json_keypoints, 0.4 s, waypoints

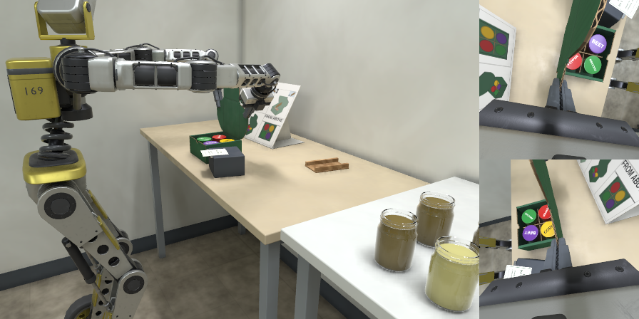R 612 -78 987, 0 67 -75, 100 0 -1, 2. L 611 160 989, 0 -38 -93, -100 0 0, 2. Base. Camera -40 -1206 1250, 46 83 -32, 88 -48 0
{"right": {"points": [611.9, -158.2, 1076.7, 600.5, -78.2, 987.3, 622.5, -78.2, 987.2]}, "left": {"points": [610.9, 204.8, 1099.8, 599.5, 159.5, 988.7, 621.6, 159.5, 988.6]}, "base": [0.0, 0.0, 0.000]}

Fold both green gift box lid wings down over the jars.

{"right": {"points": [597.7, -157.1, 1077.8, 596.4, -76.6, 988.2, 616.3, -78.7, 988.3]}, "left": {"points": [602.3, 203.9, 1098.8, 596.6, 157.8, 987.7, 616.5, 159.9, 987.6]}}
